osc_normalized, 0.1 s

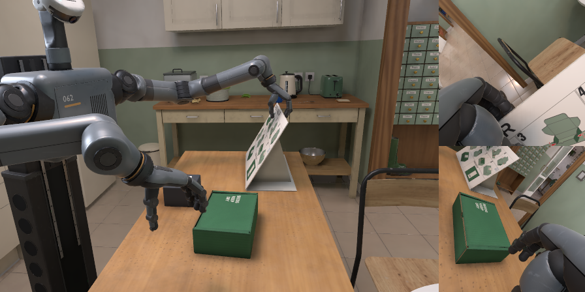R 521 -206 188, 7 12 -99, 51 85 13, 84, tips 17 -4 124, 28 97 125, 6 98 124, -17 97 121. L 599 557 245, -13 -4 -99, -96 -25 14, 26, tips 16 -23 123, 25 -66 123, 6 -65 124, -14 -68 121. Base. Camera 834 -729 522, -35 89 -30, 93 36 -3

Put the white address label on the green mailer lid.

[0.000, 0.000, 0.000, 0.000, 0.000, 0.000, -0.76, 0.000, 0.000, 0.000, 0.000, 0.000, 0.000, 0.000, 0.000, 0.000, 0.000, 0.000, 0.000, 0.000, 0.000, 0.000, 0.000, 0.000, 0.000, -0.15, -0.005, 0.017, 0.000, 0.004, -0.009, 0.008, 0.000, -0.035, -0.002, 0.000, 0.000, 0.000, 0.000, 0.000, 0.000]
